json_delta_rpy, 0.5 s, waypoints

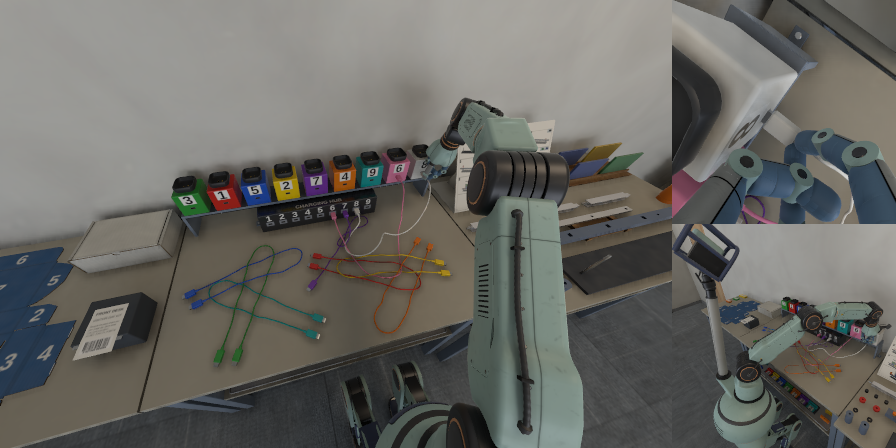R 648 -295 150, 32 2 -95, -94 -7 -32, 24, tips 0 28 102, 6 15 147, -7 14 147. Base. Camera 57 192 644, 64 -16 -75, -24 -97 0

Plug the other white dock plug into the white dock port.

{"arm": {"position": {"x": 11.8, "y": 0.0, "z": -0.3}, "rotation": {"roll": -0.1, "pitch": -0.9, "yaw": 0.0}, "grip": 0.07, "thumb": {"thumb_x": 0.0, "thumb_y": -0.1, "thumb_z": -0.4}, "index": {"index_x": -9.1, "index_y": -15.5, "index_z": -7.4}, "middle": {"middle_x": 11.1, "middle_y": -14.8, "middle_z": -7.8}}, "base": {"forward": 0.1, "left": 0.0, "turn_left": 0.0}}
